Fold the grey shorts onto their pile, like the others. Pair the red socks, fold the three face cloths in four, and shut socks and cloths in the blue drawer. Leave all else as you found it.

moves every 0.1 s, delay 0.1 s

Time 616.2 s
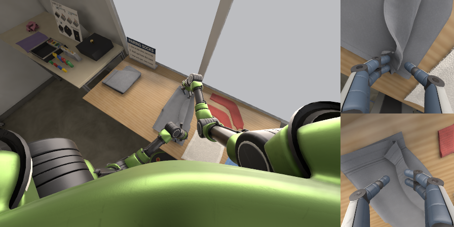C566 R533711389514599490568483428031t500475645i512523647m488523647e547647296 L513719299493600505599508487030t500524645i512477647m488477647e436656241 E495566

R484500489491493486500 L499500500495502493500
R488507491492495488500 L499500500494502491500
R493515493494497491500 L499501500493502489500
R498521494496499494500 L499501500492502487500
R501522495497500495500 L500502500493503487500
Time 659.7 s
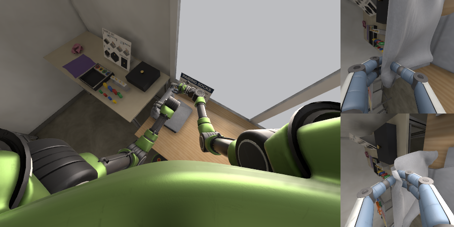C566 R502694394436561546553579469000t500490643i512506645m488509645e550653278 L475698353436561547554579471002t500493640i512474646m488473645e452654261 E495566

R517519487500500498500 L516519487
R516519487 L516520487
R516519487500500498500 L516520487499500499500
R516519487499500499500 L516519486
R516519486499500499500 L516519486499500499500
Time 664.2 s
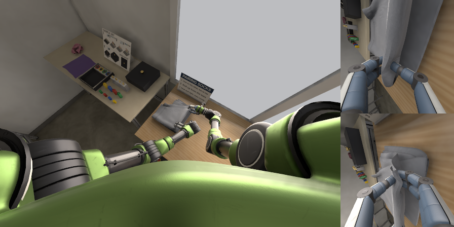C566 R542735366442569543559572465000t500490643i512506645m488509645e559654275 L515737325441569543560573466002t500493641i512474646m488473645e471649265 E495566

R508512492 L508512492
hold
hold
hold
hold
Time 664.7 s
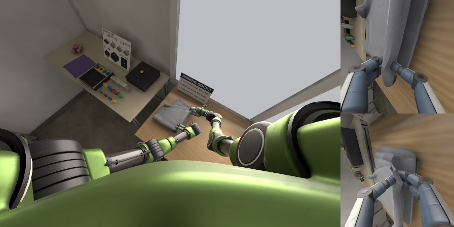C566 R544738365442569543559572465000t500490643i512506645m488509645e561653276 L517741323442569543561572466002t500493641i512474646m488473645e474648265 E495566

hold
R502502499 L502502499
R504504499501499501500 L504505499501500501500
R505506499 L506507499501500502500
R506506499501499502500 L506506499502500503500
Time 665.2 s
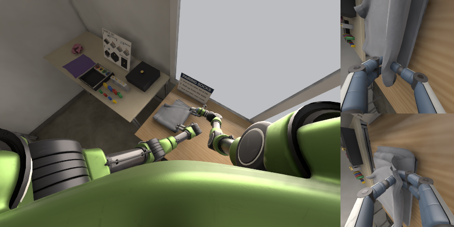C566 R545739365441568543559573466000t500490643i512506645m488509645e563652280 L518742324441569543560573467002t500493641i512474646m488473645e477646267 E495566

L504504498
hold
hold
hold
hold
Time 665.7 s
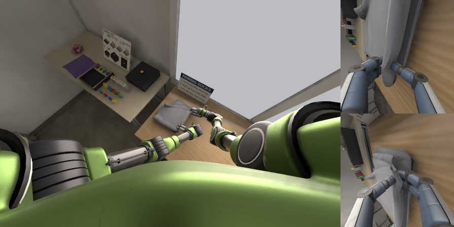C566 R546740364440567543558574466000t500490643i512506645m488509645e564651283 L519743323440567544559574468002t500493641i512474646m488473645e480644268 E495566

hold
hold
Ri500485493 Lt500487491i500516495m500515496
Rt500511494i500493496m500491496 Lt500497497i500513497m500512498
R500499498t500497500i500507500m500504500 Lt500518503i500506499m500506500
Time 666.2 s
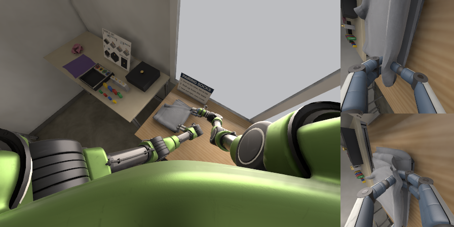C566 R546740364440568543558574466001t500490643i512506645m488509646e565651283 L519743323440567544559574468003t500494641i512474646m488474645e480644268 E495566

Rt500486502i500517501m500514501 Lt500529505i500500501m500501501
Rt500484503i500518502m500515501 L500499499t500526503m500498501
Rt500487502m500512501 Lt500523501i500496501
Rt500495500i500505500m500505500 Lt500511500i500498500
Rm500501500 Lt500504500
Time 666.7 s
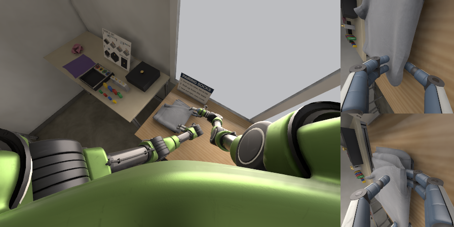C566 R546740364440568543559574466033t500474646i512524647m488524647e565651283 L519743323440567544559574468035t500526645i512474647m488474647e480644268 E495566

Rt500501500
hold
R499498498 L499499498
R500498498 L500499498
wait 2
R501498498 L501499498
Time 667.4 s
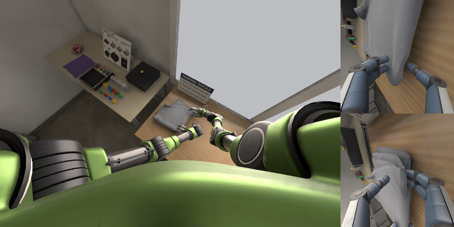C566 R547740364440568543558574466033t500475646i512524646m488525647e565651282 L520743323440567544559574468037t500528645i512474646m488474647e481644268 E495566

R505497495 L505498495
R510496491 L510497491
R514496488 L513496488
R515496487 L515496487
R515496487 L515496487
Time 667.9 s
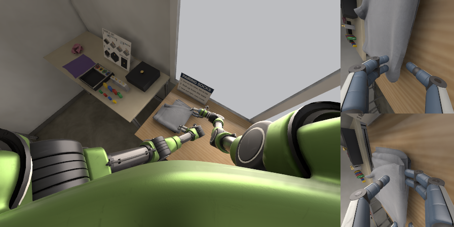C566 R550739362440568543558574466032t500475646i512524646m488525647e565652279 L523743321440567544559574468037t500528645i512474646m488474647e484643268 E495566

R515494488501500500500 L515494488
R516487491 L513488488
R515480492 L512480487
R515474494 L510474486
R514472495 L508472487
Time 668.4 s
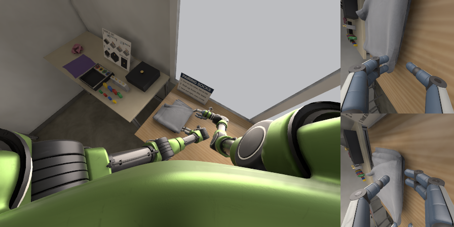C566 R556735358440567544558574466032t500475646i512524646m488525647e563654273 L528738316440567544559574468037t500528645i512474646m488474647e484643265 E495566

R510479497 L505479490
R506488498
hold
hold
hold
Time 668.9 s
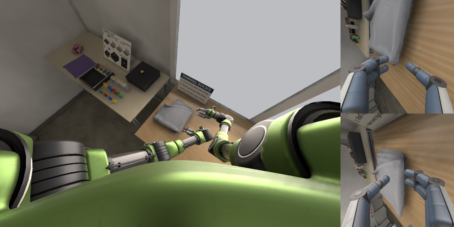C566 R560729357440567543558574466032t500475646i512524646m488525647e562654270 L531732313440567544559574468037t500528645i512474646m488474647e482645263 E495566

hold
hold
hold
hold
hold
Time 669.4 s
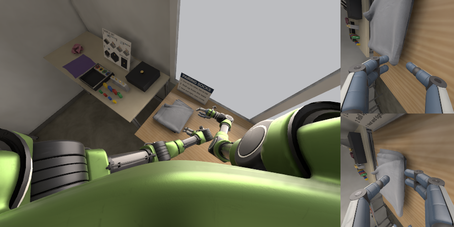C566 R560729357440567544558574466032t500475646i512524646m488525647e562654270 L531732313440567544559574468037t500528645i512474646m488474647e482645263 E495566

L499499499
hold
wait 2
R488496502497501497500t500505500i500496500m500495500 L487494499498497493500t500501500i500498500m500498500
R477493506495501494500 L475489498496494487500
R467489508493501492500t500505500i500496500m500495500 L463484498495491482500
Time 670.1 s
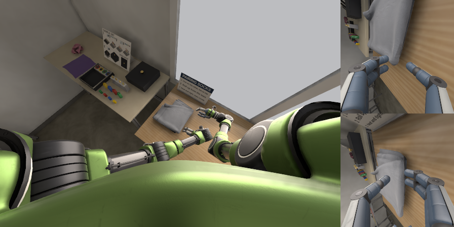C566 R559729358441569543559573465028t500477646i512522646m488522647e561654270 L529731313442569542562572468038t500528645i512473646m488473647e480646263 E495566

R462488508492501491500t500505500i500496500m500495500 L459481498495489480500
R462487508492502491500i500496500m500495500 L458481498495489479500
R464488508492502491500t500501500i500500501m500499500 L459481498495489479500
R465488509493502491500t500506498i500496499m500496499 L461481498495489480500
R465489509493501491500t500501500i500497500m500499500 L461482499495489481500
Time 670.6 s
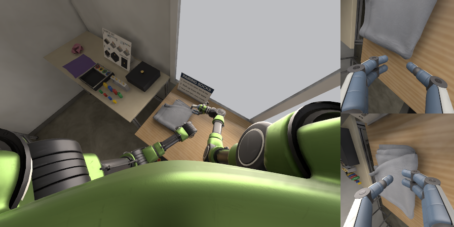C566 R544724362452581534568559455017t500484645i512518647m488516647e554656261 L513724313461588528585546474039t500529645i512472646m488472647e450656252 E495566

R461494509493501491500 L461486501495490484500
R457499508493501491500 L460490503495491487500
R453504508493501491500 L460493504496491490500
R452506508494501491500t500499500 L460494505496492491500
R452507509494501491500 L461495505496492492500
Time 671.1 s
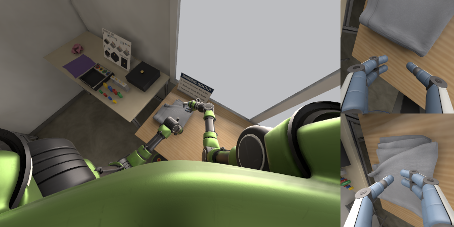C566 R527725366464590526574544449015t500484646i512515647m488516647e552656260 L498720314476596517595527484039t500529645i512472646m488472647e438656242 E495566

R453507509494501491500 L462495506496492492500
R453507508493501491500 L462495505496492492500
R453507509493501491500 L461495505496492492500
R452507508493501491500 L461495505496492491500
R452507509494501491500 L461495505496492491500
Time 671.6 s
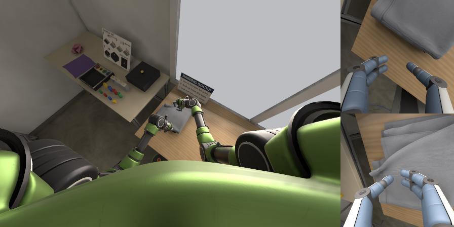C566 R509728369477596517578529444015t500483645i512515647m488516647e549655268 L482718316486599509599514493039t500529645i512472646m488472647e436656234 E495566

R452507508494501491500 L461495506495492492500
R452507508494501491500 L461495506495492492500
R453507508493501492500 L461495505495492492500
R455507509494501492500 L464496505496493492500
R469509509495500494500 L474497503497495495500
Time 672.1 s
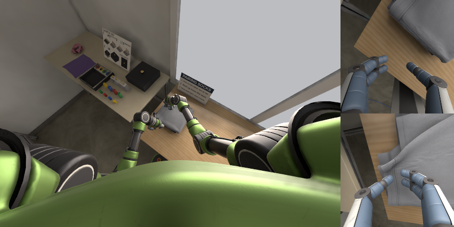C566 R492731373488599509580515442015t500483645i512515647m488516647e543653279 L468717318497600502600503503039t500529645i512472646m488472647e439655232 E495566

R485510508 L485498502
R499512508
R505512508 L499499500
R508512509 L500499500
R508510509
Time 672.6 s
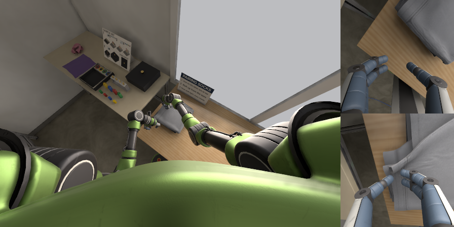C566 R487736376492600506580510441015t500483645i512515647m488516647e537649289 L463716319500600500600500506039t500529645i512472646m488472647e441655232 E495566

R508510509
R507509509
R507510509
R507509509
hold
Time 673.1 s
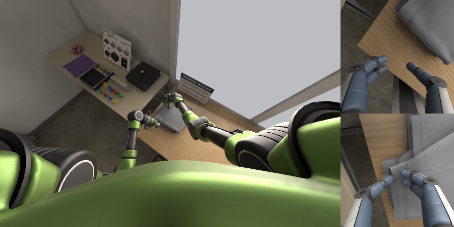C566 R490740380492600506580510441015t500483645i512515647m488516647e536646295 L463716319500600500600500506039t500529645i512472646m488472647e441655232 E495566

R503502503
hold
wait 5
L501500500
hold
hold
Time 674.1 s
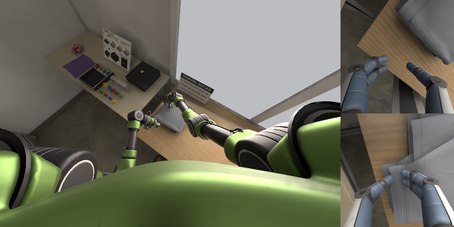C566 R490742382492600506580510441015t500483645i512515647m488516647e535644298 L463716319500600500600500506039t500529645i512472646m488472647e441655232 E495566

hold
L501499499
R501500499
hold
R501501499
R500500499
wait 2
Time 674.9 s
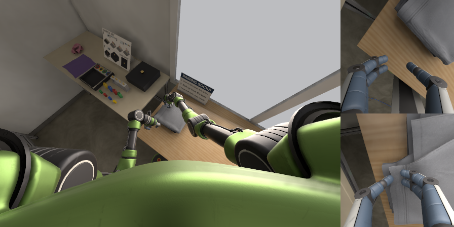C566 R491742382492600506580510441015t500483645i512515647m488516647e535644298 L463716319500600500600500506039t500529645i512472646m488472647e441655232 E495566

R500500499
hold
hold
R501500499
hold
R501500499
R500500499
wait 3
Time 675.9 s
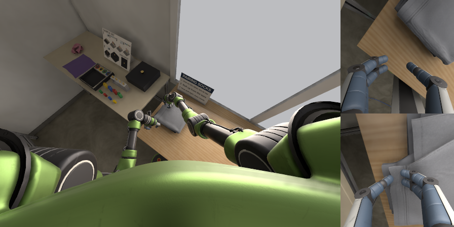C566 R490743382492600506580510441015t500483645i512515647m488516647e535643299 L463716319500600500600500506039t500529645i512472646m488472647e441655232 E495566

R500484499t500492500i500509500m500509500
R501470499t500488500i500513500m500516499
R507459497500501500500m500514500
R514458495m500506500
R525465493499502499500
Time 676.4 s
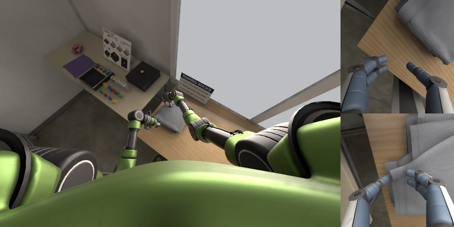C566 R491734382492599506580510441038t500472646i512526647m488529646e537646294 L463716319500600500600500506039t500529645i512472646m488472647e441655232 E495566

R534473492498503497500m500499500
R541481492498504497500
R544484491497504496500
R544485491497504497500
R544485490497503496500
